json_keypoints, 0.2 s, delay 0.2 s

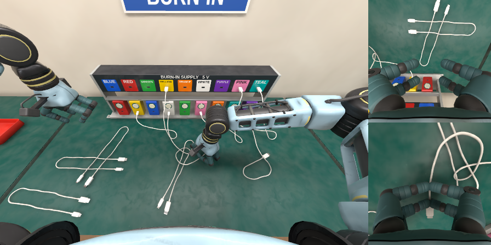R 352 -78 27, -7 8 -99, 76 65 0, 0, tips 19 -6 108, 19 6 108, -19 6 109, -19 -6 109. L 400 346 211, 0 0 -100, -1 100 0, 34, tips 19 25 110, 19 -25 109, -19 -25 109, -19 25 110. Base. Head 0 50. Camera 130 1 519, 64 0 -77, 0 -100 0
{"right": {"points": [360.4, -87.3, 146.0, 344.8, -84.2, 26.6, 360.0, -71.2, 26.7], "thumb": [18.6, -5.8, 108.5], "index": [18.6, 5.6, 108.5], "middle": [-18.6, 5.8, 108.7], "ring": [-18.6, -5.9, 108.6]}, "left": {"points": [400.0, 346.4, 330.9, 399.8, 373.4, 211.0, 400.2, 319.6, 210.9], "thumb": [18.6, 25.0, 109.6], "index": [18.6, -24.9, 109.5], "middle": [-18.6, -25.2, 109.4], "ring": [-18.6, 25.2, 109.5]}, "base": [0.0, 0.0, 0.000], "head": [0.001, 0.874]}

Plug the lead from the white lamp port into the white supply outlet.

{"right": {"points": [361.2, -87.3, 148.3, 345.3, -84.5, 29.0, 360.5, -71.4, 29.0], "thumb": [18.6, -0.6, 104.4], "index": [18.6, -2.5, 102.5], "middle": [-18.6, -2.8, 102.2], "ring": [-18.6, 2.6, 102.1]}, "left": {"points": [399.9, 346.3, 330.9, 399.8, 373.4, 210.9, 400.1, 319.6, 210.8], "thumb": [18.6, 24.9, 109.9], "index": [18.6, -25.4, 109.9], "middle": [-18.6, -25.5, 109.4], "ring": [-18.6, 25.5, 109.5]}, "base": [0.0, -0.1, 0.000], "head": [0.000, 0.873]}
